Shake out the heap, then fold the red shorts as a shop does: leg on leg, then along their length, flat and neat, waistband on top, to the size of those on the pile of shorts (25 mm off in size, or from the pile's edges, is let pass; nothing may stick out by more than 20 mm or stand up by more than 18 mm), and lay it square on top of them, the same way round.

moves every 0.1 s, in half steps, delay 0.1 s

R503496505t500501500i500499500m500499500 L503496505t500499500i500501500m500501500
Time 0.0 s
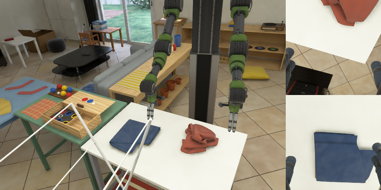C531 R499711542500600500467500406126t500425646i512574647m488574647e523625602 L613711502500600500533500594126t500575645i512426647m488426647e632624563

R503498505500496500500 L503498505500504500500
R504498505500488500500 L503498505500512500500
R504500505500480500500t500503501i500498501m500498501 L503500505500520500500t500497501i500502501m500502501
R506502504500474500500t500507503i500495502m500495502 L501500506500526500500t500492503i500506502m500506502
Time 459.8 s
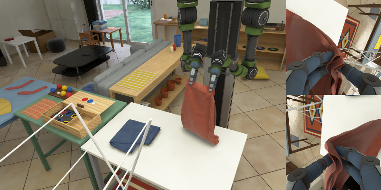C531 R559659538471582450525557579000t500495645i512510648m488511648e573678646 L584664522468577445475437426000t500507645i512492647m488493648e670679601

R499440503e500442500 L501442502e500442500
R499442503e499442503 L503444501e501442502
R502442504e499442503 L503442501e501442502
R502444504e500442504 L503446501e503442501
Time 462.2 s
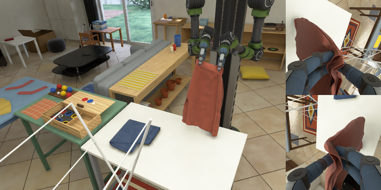C531 R582643575471582450525557578000t500495645i512510648m488511648e596661684 L608649559468577445475437426000t500507645i512492647m488493648e694662638

B446501499
B455500499
B466500500
B479500500
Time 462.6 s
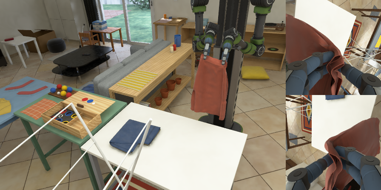C531 R592643591471581450525557578000t500495645i512510648m488511648e605661698 L617649575468577445475437426000t500507645i512492647m488493648e703662651

hold
hold
hold
hold
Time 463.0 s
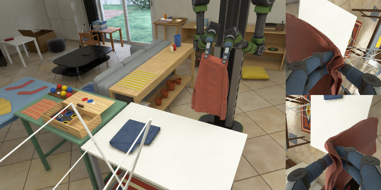C531 R593644593471582450525557578000t500495645i512510648m488511648e608661702 L618649577468578445474438426000t500507645i512492647m488493648e706662656

hold
hold
hold
hold
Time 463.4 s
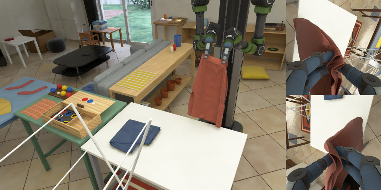C531 R593643593471582450525557578000t500495645i512510648m488511648e608661702 L619649577468577445474437426000t500507645i512492647m488493648e706662656

hold
hold
hold
hold
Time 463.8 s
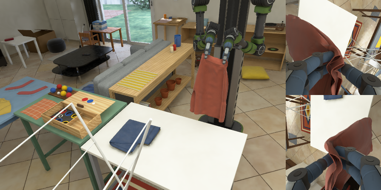C531 R593644593471582450525557579000t500495645i512510648m488511648e608661702 L618649577468578446474438426000t500507645i512492647m488493648e706662656

hold
hold
R502498504 L502498504
hold
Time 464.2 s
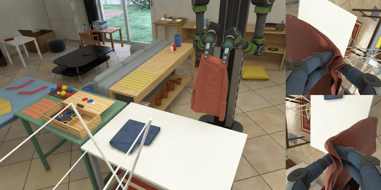C531 R593643593471582450525557578000t500495645i512510648m488511648e608661702 L619649577468577445474437426000t500507645i512492647m488493648e706662656

hold
hold
hold
hold
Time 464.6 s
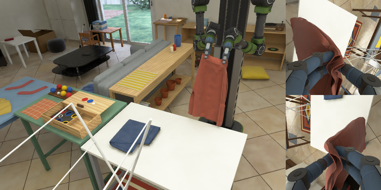C531 R593644593471582450525557578000t500495645i512510648m488511648e608661702 L619649577468577445474438426000t500507645i512492647m488493648e706662656

hold
hold
hold
hold
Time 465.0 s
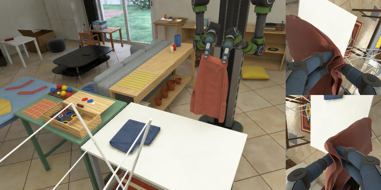C531 R593644593471582450525557578000t500495645i512510648m488511648e608661702 L619649577468577445475437426000t500507645i512492647m488493648e706662656

hold
hold
hold
hold
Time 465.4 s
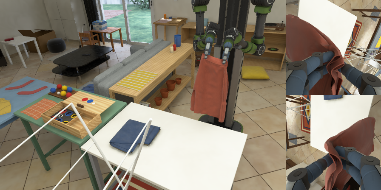C531 R593644593471582450525557578000t500495645i512510648m488511648e608661702 L619649577468577445475437426000t500507645i512492647m488493648e706662656

hold
hold
hold
hold
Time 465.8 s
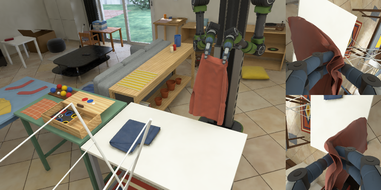C531 R593644593471582450525557578000t500495645i512510648m488511648e608661702 L619649577468577445475437426000t500507645i512492647m488493648e706662656

hold
hold
hold
hold
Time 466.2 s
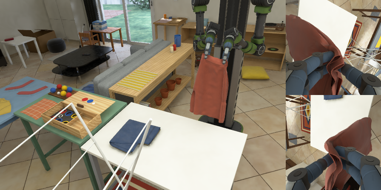C531 R593644593471582450525557578000t500495645i512510648m488511648e608661702 L619649577468577445475437426000t500507645i512492647m488493648e706662656

hold
hold
hold
hold
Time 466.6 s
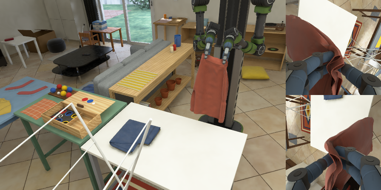C531 R593644593471582450525557578000t500495645i512510648m488511648e608661702 L619649577468577445475437426000t500507645i512492647m488493648e706662656

hold
hold
hold
hold
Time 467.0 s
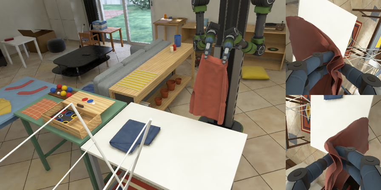C531 R593644593471582450525557578000t500495645i512510648m488511648e608661702 L619649577468577445475437426000t500507645i512492647m488493648e706662656

hold
hold
hold
hold
